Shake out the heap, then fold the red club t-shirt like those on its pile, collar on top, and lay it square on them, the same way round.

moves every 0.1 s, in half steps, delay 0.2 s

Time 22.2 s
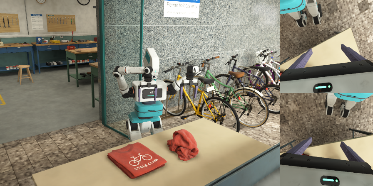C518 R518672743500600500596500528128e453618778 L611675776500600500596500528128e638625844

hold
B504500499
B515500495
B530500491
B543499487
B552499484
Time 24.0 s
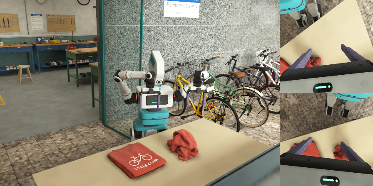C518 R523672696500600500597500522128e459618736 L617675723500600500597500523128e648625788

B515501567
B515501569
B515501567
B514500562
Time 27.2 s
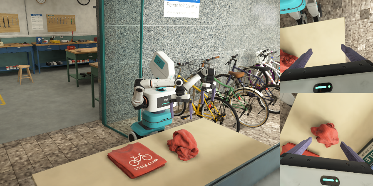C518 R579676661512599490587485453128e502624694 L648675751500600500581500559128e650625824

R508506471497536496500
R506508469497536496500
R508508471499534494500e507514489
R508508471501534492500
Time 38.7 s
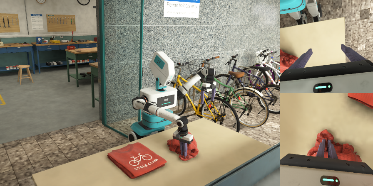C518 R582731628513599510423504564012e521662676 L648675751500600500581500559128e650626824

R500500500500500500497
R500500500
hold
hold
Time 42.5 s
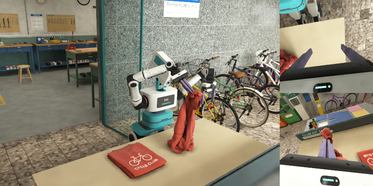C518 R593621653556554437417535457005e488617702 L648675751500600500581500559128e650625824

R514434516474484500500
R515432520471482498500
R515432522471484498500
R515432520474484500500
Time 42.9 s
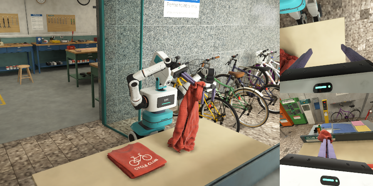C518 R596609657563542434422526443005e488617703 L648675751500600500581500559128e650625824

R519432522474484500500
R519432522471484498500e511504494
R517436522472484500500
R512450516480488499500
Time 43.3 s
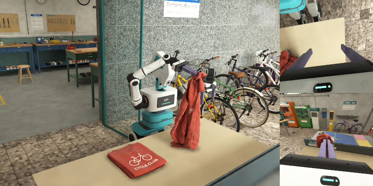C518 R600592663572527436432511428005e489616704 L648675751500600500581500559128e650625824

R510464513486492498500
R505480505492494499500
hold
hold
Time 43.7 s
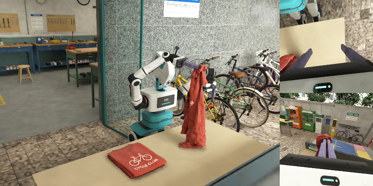C518 R603582666577517439438501422005e491616704 L648675751500600500581500559128e650625824

hold
hold
R500496500e500494502 L500494500e500494500
R500484500e500484502 L500484500e500484500
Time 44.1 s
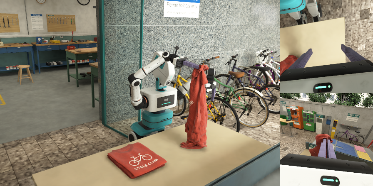C518 R603582666578517439438500421005e491616704 L648675751500600500581500559128e650625824

R498472502498500500500e500472500 L500474500e500472500
R498464502e500464500 L500464500e500464500
R500456500e504460501 L500456500e500460500
R500452500e506458503 L498454500e500460498
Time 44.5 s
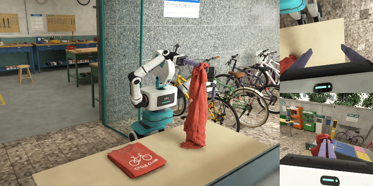C518 R603577666577517439438500421005e491613704 L648670751500600500581500559128e650622824

R500456500e504460501 L498458500e500460500
R500460502e502460500 L500462500e500460500
R500460500e500460500 L500460500e500460500
R500458500e502460500 L500460500e500460500
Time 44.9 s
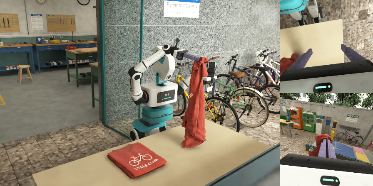C518 R603567666577517439438500422005e492604704 L648660751500600500581500559128e650613824

R500460500e500460500 L500462500e502462500
R500462500e500460500 L500462500e502462500
R500458500e502460500 L500460502e500460500
R500460500e500460500 L500460502e500460502
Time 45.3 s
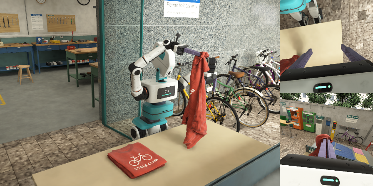C518 R603559666577517439438500422005e492595704 L648652751500600500581500559128e650604824

R500462502e500460498 L500462500e500460500
R498460500e500460498 L500462500e500460500
R500462500e500460500 L500462500e500460500
R500460500e500460500 L500460500e500460500
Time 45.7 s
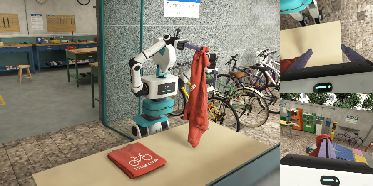C518 R603550666577517439438500422005e492586704 L648643751500600500581500559128e650596824

R500458502e502460500 L500458500e500460500
R500460502e502460500 L500460500e500460500
R500462500e500460500 L500462500e500462500
R500466500e498462498 L500468500e502462502
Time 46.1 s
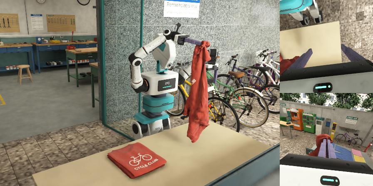C518 R603542666577517439438500422005e492577704 L648635751500600500581500559128e650587824

R500474500e493466495 L500478500e505466503
R500488500e495480497 L500488500
hold
hold
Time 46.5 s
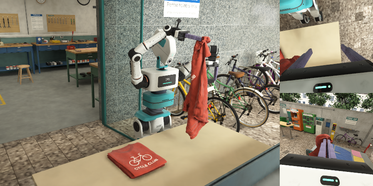C518 R603534666577517439438500421005e491569704 L648627751500600500581500559128e650578824

L500498500
hold
hold
hold
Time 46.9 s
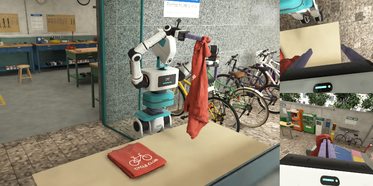C518 R603535666577517439438500421005e491568704 L648627751500600500581500559128e650578824

hold
hold
hold
hold
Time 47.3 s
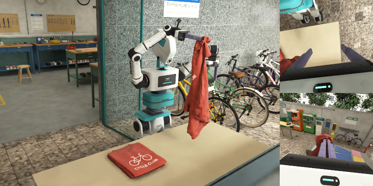C518 R603535666577517439438500421005e491568704 L648627751500600500581500559128e650578824

hold
hold
hold
hold
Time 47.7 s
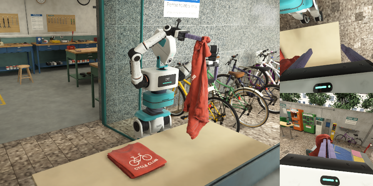C518 R603534666577517439438500421005e491568704 L648627751500600500581500559128e650578824

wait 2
L497500496494504501500e511512509
L495500491486510500500e523526517
L492500485478514499500e528536525
L489500481472516500500e528542530
L489498481470518500500e525540537
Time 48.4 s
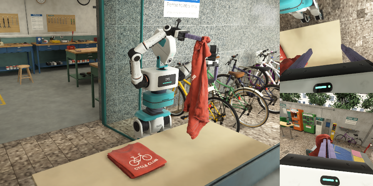C518 R603534666577517439438500421005e491568704 L647627750500600495583503556128e653581826

L489498481470518500500
L489498481470518500500
L487498482470518500500
L487498482472520500500
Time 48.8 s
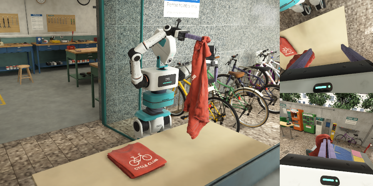C518 R603534666577517439438500421005e491568704 L645627746498596473589514543128e658589834

L487496482472520502500
L487496482470518502500
L487496482470518500500
L487496482470518500500
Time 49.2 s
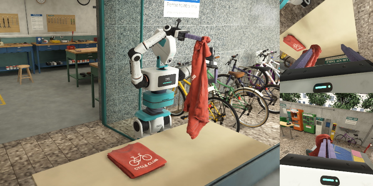C518 R603534666577517439438500421005e491568704 L642627742492588453594522525128e661598841

L486494484470518500500
L486494484470518500500
L486494484472518500500
L486496486472518500500
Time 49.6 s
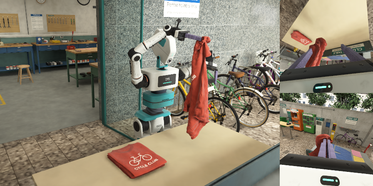C518 R603534666577517439438500421005e491568704 L639626738485575435597525506128e663608848

L486496486470518500500
L486494486470520502500
L486494486470520502500
L486494486470518500500
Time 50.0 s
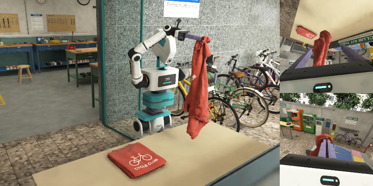C518 R603534666577517439438500421005e491568704 L636625734475558423596524487128e663618854

L484494488472518500500
L484492488472518500500
L484492488470518500500
L486494490470518500500
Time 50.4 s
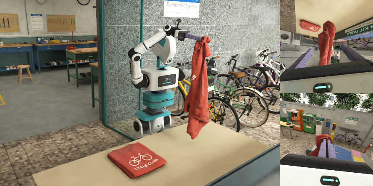C518 R603534666577517439438500421005e491568704 L634623732464542417593520470128e662625857

L486494490472518500500
L491494491478514499500
L493496495484508498500
L494498497486508500500
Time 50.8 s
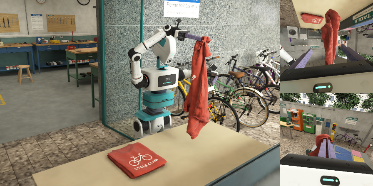C518 R603534666577517439438500421005e491568704 L630622729452523415588512454128e662628858

L492498497488508500500
L494498497490506499500e505506493
L496498499492504499500
L498498498494502501500
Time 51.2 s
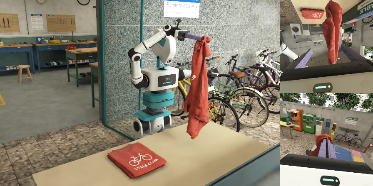C518 R603534666577517439438500421005e491568704 L628621728445512417584505445128e662628857

hold
hold
hold
hold
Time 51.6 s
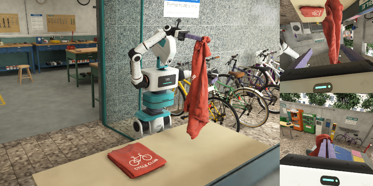C518 R603534666577517439438500421005e491569704 L628621727444508418583502444128e663630857

L500500500500500500500
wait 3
L502500500
L506502497499498496500
L509502491499496492500
L514502486499494490500
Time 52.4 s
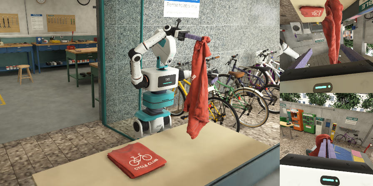C518 R603534666577517439438500421005e491569704 L628621727444509417583502444128e663630857

L522502483496492486500
L529502478496490482500
L535500473493488479500
L540496470493486475500
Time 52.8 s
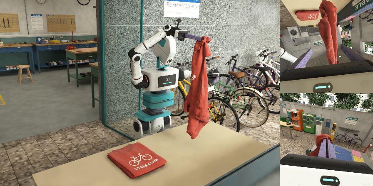C518 R603534666577517439438500422005e491569704 L632621724449512414585493449128e663629855

L546490467490482471500
L552482465488482469500
L556474464486482468500
L558466464483480464500
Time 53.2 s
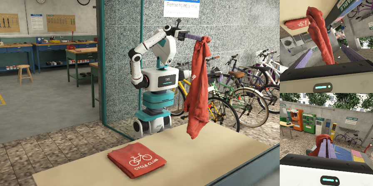C518 R603534666577517439438500422005e491569704 L641620717462515409587472460128e665627852

L558454464480478460500
L556442464478480459500
L552432467476482457500
L546420469474482455500
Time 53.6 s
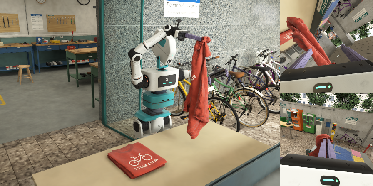C518 R603534666577517439438500422005e491569704 L654611709480510402579443478128e666624848

L537410475471482453500
L526402480469484452500
L512396484467488450500
L498394488467490448500
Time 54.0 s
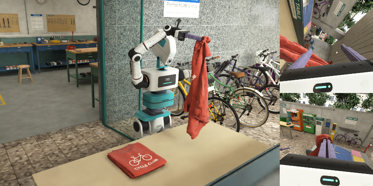C518 R603534666577517439438500422005e491569704 L663593702494494400556417502128e668620842

L485394492466492446500
L471398498468494444500
L460404501470496444500
L446414503470500444500e496470474
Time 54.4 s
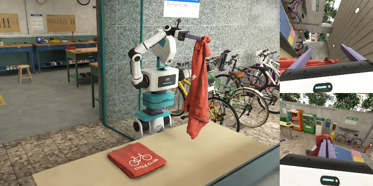C518 R603534666577517439438500422005e491569704 L661569700493472404518405527128e669616835

L436426503472502443500e498478472
L430442502476502443500e498480470
L426454502480502442500e496478472
L426468502482502444500e495478475
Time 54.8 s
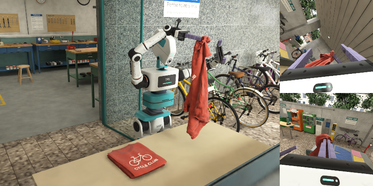C518 R603534666577517439438500422005e491569704 L648552700477458412477414547128e668610829

L429482498485502446500e493476475
L433494495489502447500e493478475
L438502492491500449500e493480477
L448510491493498450500e493482479
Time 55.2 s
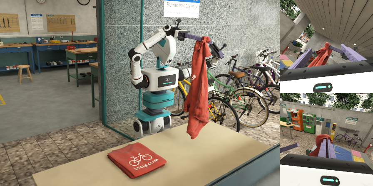C518 R603534666577517439438500422005e491569704 L632545700458462418446438557128e667604823

L456514490496498454500e491482481
L464518487498498458500e491482481
L472522484499496460500e492482483
L480522485499496464500e492484485
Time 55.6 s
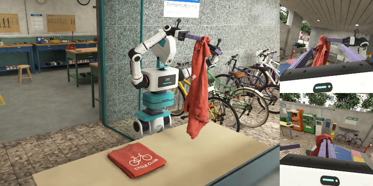C518 R603534666577517439438500422005e491569704 L622547698448474419428461558128e665600819

L484520486500496468500e492486487
L490516487500494472500e492486489
L492516489501494476500e493488491
L497514490501496480500e495492493
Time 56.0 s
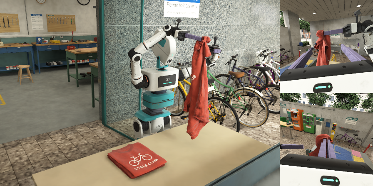C518 R603534666577517439438500422005e491569704 L617552694445489417419483556128e663597815

L501512490500496484500e495492493
L501508492500496488500e495494495
L499506496501498492500
hold
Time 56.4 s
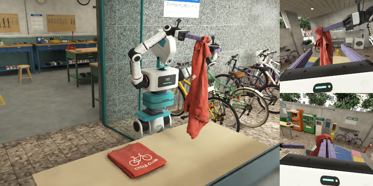C518 R603534666577517439438500422005e491569704 L616556692448498415415498553128e662594813

hold
hold
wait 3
L492510489
L483522476
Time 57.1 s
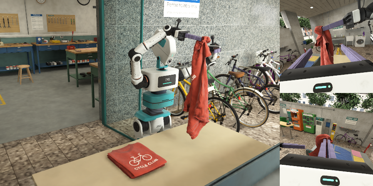C518 R603534666577517439438500421005e491569704 L616556691448500415415500552128e662594813

L473532463
L467534454
L465526448
L464516446
